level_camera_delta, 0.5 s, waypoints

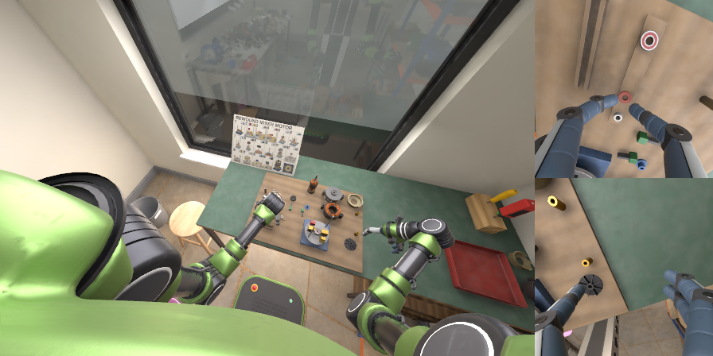R 492 802 217, 3 100 -1, 84 -3 -53, 108, tips 0 -63 145, 12 62 146, -12 62 146. L 43 861 377, 9 100 -4, 4 4 100, 35, tips 0 16 146, 12 -16 147, -12 -57 147. Base. Camera 912, 0 82 57, 100 0 0

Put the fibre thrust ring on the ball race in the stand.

R500500500500500500501t500500500i500500500m500500500 L500515500500499500501t500500500i500500500m500500500 B500500500
